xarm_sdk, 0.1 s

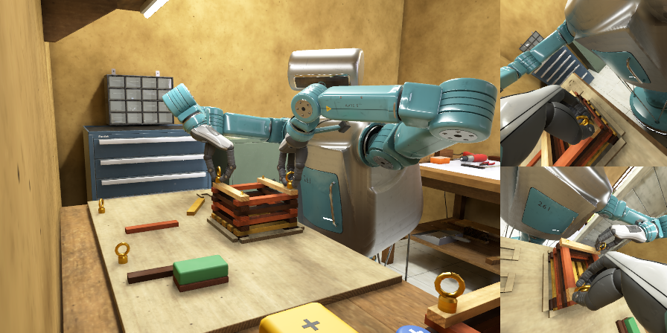R 507 8 141, 1 0 -100, -73 68 -1, 9, tips 16 34 124, 21 58 124, 4 59 125. L 369 149 141, 0 0 -100, 13 99 0, 10, tips 16 -36 123, 22 -60 125, 4 -62 125. Base. Camera 877 891 338, -46 -87 -18, -89 46 1
right.set_servo_cartesian([507.3, 7.9, 141.3, -179.6, 0.1, -132.9])
right.set_gripper_position(84)
right.move_thumb(15.6, 34.4, 124.2)
right.move_index(20.8, 58.3, 124.3)
right.move_middle(3.8, 59.4, 125.3)
left.set_servo_cartesian([368.7, 149.0, 141.4, -180.0, -0.1, 172.8])
left.set_gripper_position(92)
left.move_thumb(15.8, -36.0, 123.2)
left.move_index(21.5, -60.3, 124.7)
left.move_middle(3.9, -62.4, 124.6)
base.move(0.0, 0.0, 0.0)

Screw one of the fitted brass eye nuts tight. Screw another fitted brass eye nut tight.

right.set_servo_cartesian([508.2, 7.7, 141.3, -179.6, 0.1, -142.4])
right.set_gripper_position(0)
right.move_thumb(15.6, 42.3, 121.8)
right.move_index(20.4, 54.9, 123.1)
right.move_middle(4.2, 54.5, 123.5)
left.set_servo_cartesian([370.2, 150.7, 141.4, -180.0, -0.1, 163.3])
left.set_gripper_position(0)
left.move_thumb(15.8, -45.9, 120.1)
left.move_index(20.6, -52.3, 122.7)
left.move_middle(4.0, -58.4, 123.6)
base.move(0.0, 0.1, 0.0)
